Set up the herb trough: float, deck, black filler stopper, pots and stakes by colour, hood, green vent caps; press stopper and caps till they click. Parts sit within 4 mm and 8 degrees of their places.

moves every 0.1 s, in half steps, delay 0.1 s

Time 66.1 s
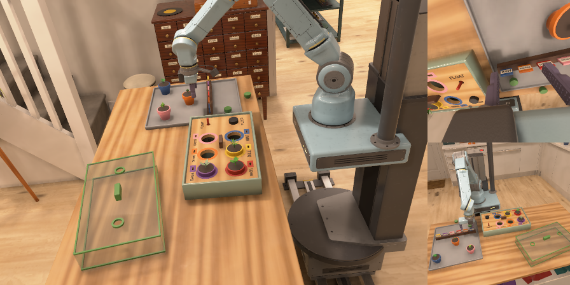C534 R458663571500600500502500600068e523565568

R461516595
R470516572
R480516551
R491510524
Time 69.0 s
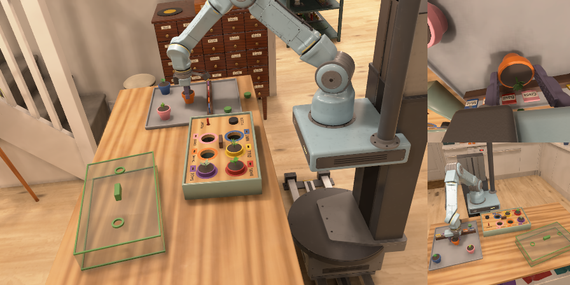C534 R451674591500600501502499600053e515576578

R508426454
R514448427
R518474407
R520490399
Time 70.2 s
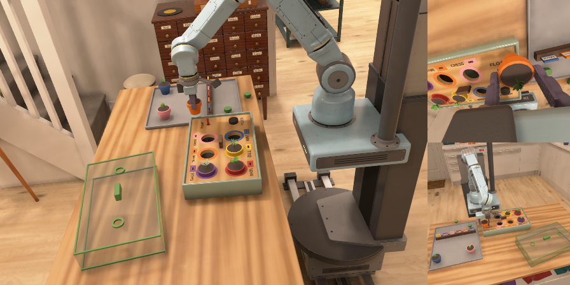C534 R462657533500600500502500600053e527560550

R519492395
R519492397
R519492397
R521492398
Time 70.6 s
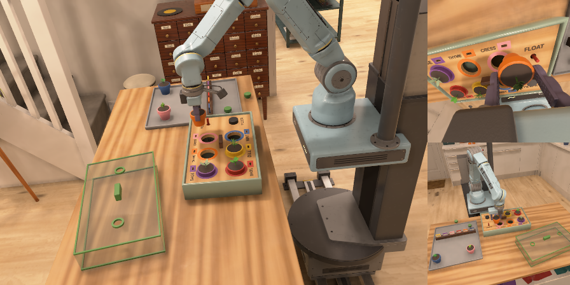C534 R467655507500600500502500600053e528559536

R520494399
R519510403
R516528413
R510540447
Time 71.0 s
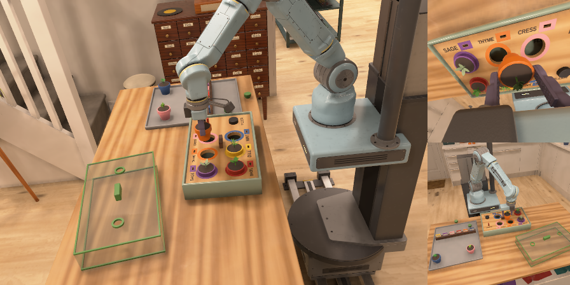C534 R472658487500600500502500600053e527562526

R504542478
R501528496
hold
hold
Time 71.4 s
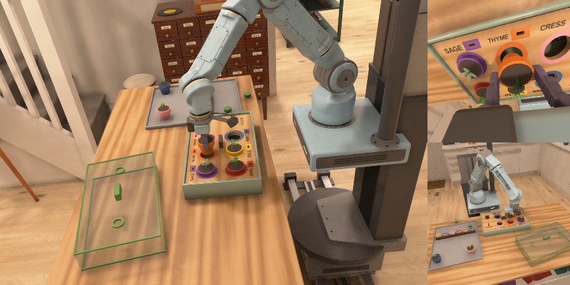C534 R472664484500600500502500600053e524564523

hold
hold
R498516501
R498534501
R498540501
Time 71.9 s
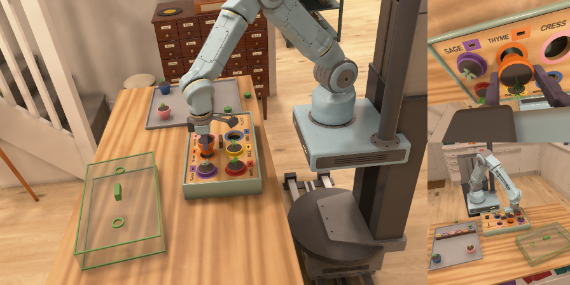C534 R472666484500600500502500600053e523566522

R500536500
R500528500
R502520501
R500508500
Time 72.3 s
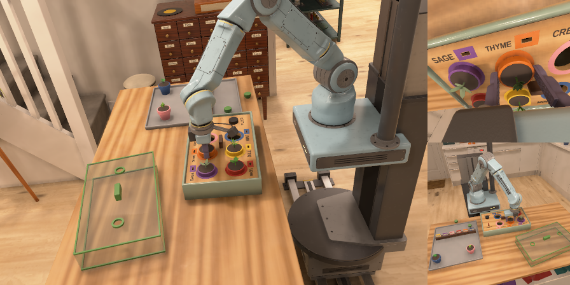C534 R472673484500600500502500600053e520568521

R500502500
hold
hold
R500500500500500500510
hold
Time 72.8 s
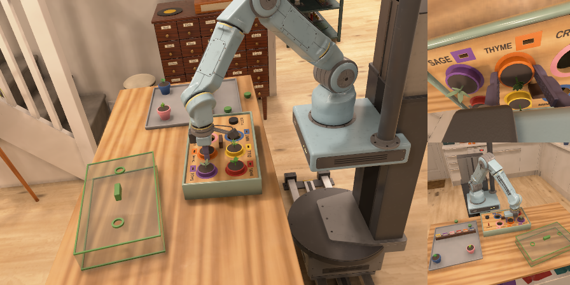C534 R472674484500600500502500600053e520569521

hold
hold
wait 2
R501496498
R499488498
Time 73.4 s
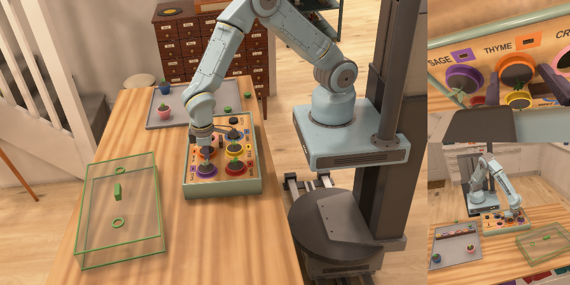C534 R472674484500600501502499600063e520569521

R499466498
R498442499
R497420510e529468528
R491412522500500500505
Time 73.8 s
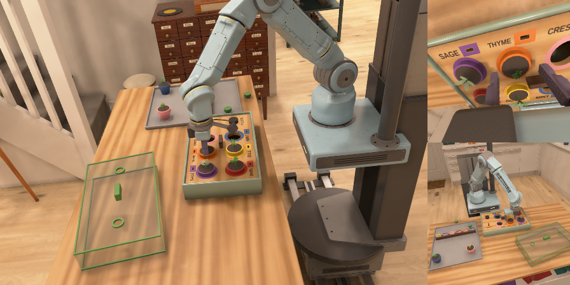C534 R472667483500600500502500600063e523566522

R480432552
R472464579499500502500
R465494594
R464506598499500502500
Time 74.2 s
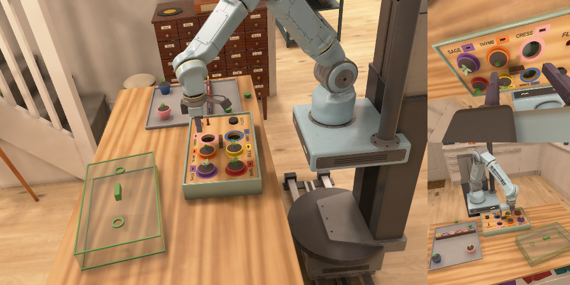C534 R468652494499600500502500600068e528560530

R464512598501500502500
R463512602501500502500
R463512600
R464510598499500502500
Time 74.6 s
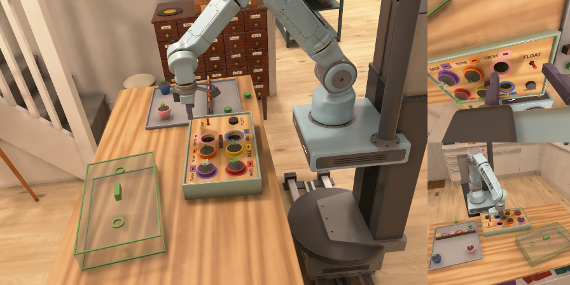C534 R459655519497600500502500600068e524561543

R463510600501500504500
R463512600
R465512596
R464510598499500502500
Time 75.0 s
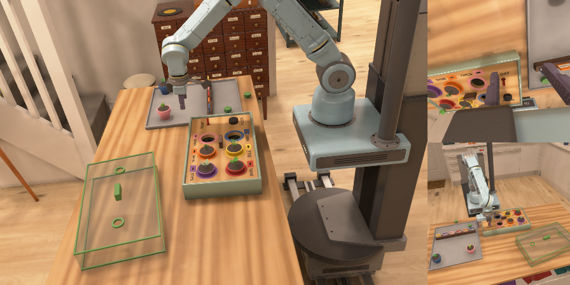C534 R452657538496600500502500600068e522563550

R465510600
R463512600501500504500
R464512598
R464510598
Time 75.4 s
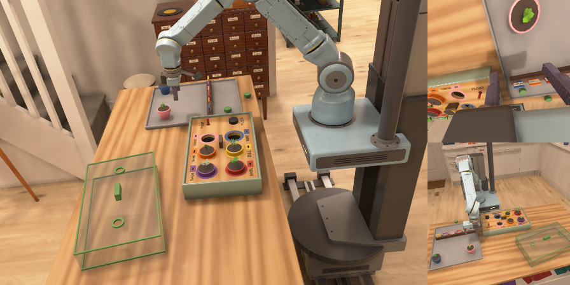C534 R442659563494600500502500600068e516570563

R464510598499502502500
R463512600
R466512598501500504500
R463512600e481548557
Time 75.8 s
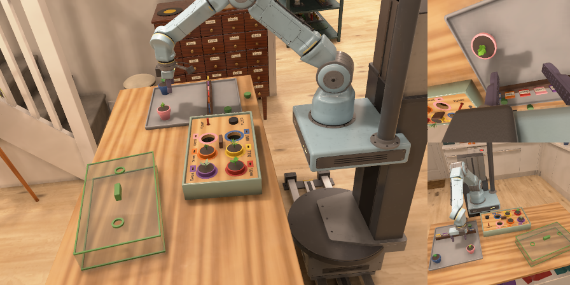C534 R435661582493600500502500600068e512576571

R463510600501500502500
R463512600
R465512596499500502500
R466512592501500504500
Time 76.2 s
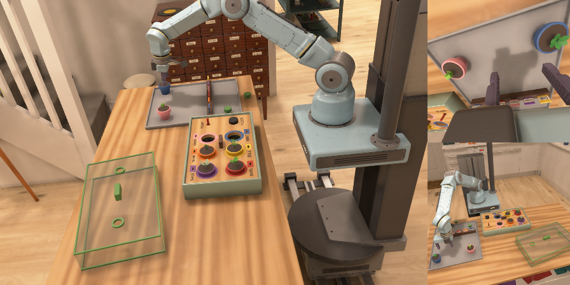C534 R426664606491600500502500600068e505593585

R474516572
R484516545
R493510523
hold
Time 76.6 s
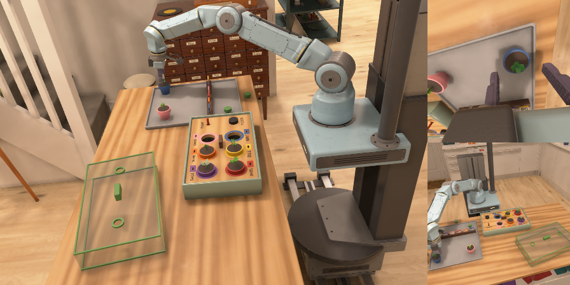C534 R422667619490599501502500600068e502603590

hold
hold
hold
R501520498
R503540497498500499500
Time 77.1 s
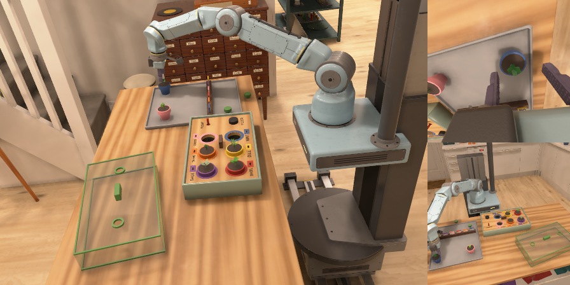C534 R422667620489599501502499600068e502604590

R502544499
R502534501
R502526501
R501518504
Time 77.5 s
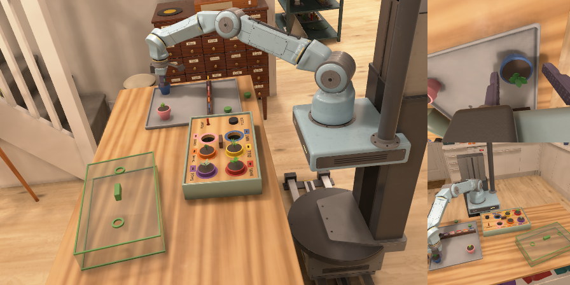C534 R422676620490599500502500600068e501606591

R501510504
hold
hold
R498500499500500500483
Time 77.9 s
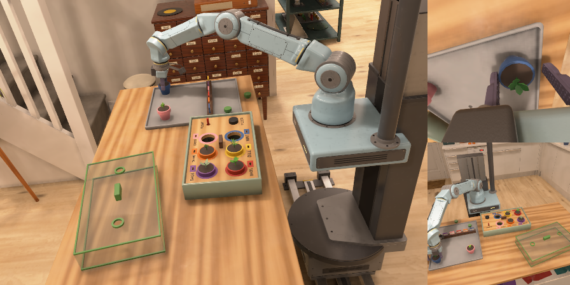C534 R422678621490599500502500600068e501607592

hold
hold
hold
R500500500500500500496
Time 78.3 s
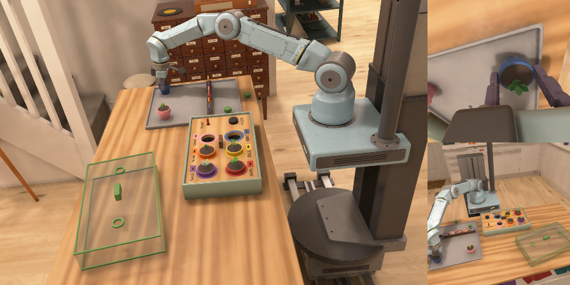C534 R422678621490599500502500600053e501608592

hold
hold
R501472498
R504448493
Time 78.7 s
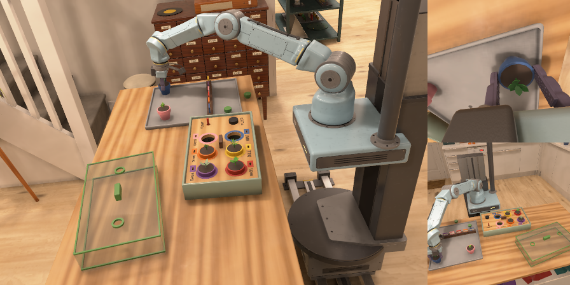C534 R422678621490599500502500600052e501608592

R519442470
R536456444
R546466424
R553480414
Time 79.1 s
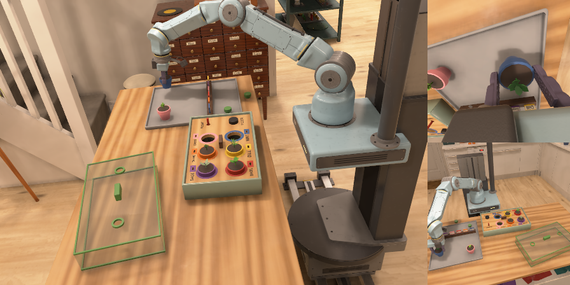C534 R428667612489599500502500600052e505595588

R554488412
R555488410
R557488409
R556490412
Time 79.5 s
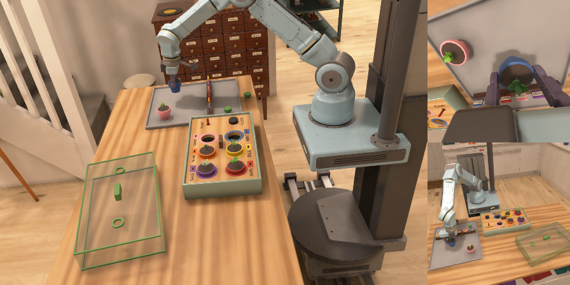C534 R439664592489599500502500600052e514577579

R555488410e539450462
R555488410e537456461
R556490412
R555488410
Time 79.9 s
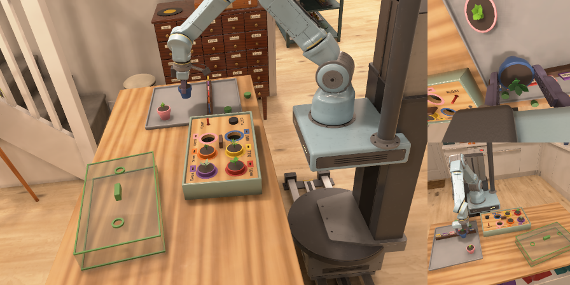C534 R453661570489599500502500600052e525563567

R554488412
R554490412
R553490414
R554488412
